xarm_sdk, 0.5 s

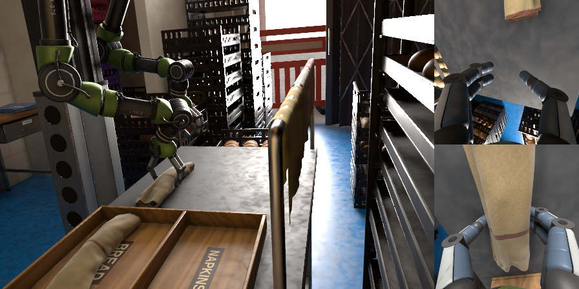R 213 -46 21, 2 -1 -100, 100 -4 2, 56, tips 0 -37 146, 12 36 147, -12 36 147. L 225 199 121, 39 -11 -91, -88 23 -41, 43, tips 0 31 145, 12 -30 147, -12 -30 146. Base. Camera 717 -1063 470, -29 91 -29, 96 28 -8
right.set_servo_cartesian([213.0, -45.7, 21.3, 178.8, 0.3, 87.7])
right.set_gripper_position(378)
right.move_thumb(0.0, -37.2, 145.8)
right.move_index(11.5, 35.7, 146.6)
right.move_middle(-11.5, 36.2, 146.8)
left.set_servo_cartesian([224.6, 199.4, 121.5, -155.8, -0.3, -104.8])
left.set_gripper_position(293)
left.move_thumb(0.0, 30.9, 145.4)
left.move_index(11.5, -29.7, 146.6)
left.move_middle(-11.5, -29.5, 146.2)
base.move(0.0, 0.0, 0.0)

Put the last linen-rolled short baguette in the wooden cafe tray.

right.set_servo_cartesian([209.7, -45.9, 21.5, 179.2, -0.1, 87.8])
right.set_gripper_position(248)
right.move_thumb(0.0, -8.3, 137.6)
right.move_index(11.5, 12.3, 140.9)
right.move_middle(-11.5, 12.3, 141.0)
left.set_servo_cartesian([224.8, 199.5, 121.4, -155.8, -0.3, -104.8])
left.move_thumb(0.0, 31.0, 145.4)
left.move_index(11.5, -29.9, 146.6)
left.move_middle(-11.5, -29.7, 146.2)
base.move(-0.1, 0.0, 0.0)
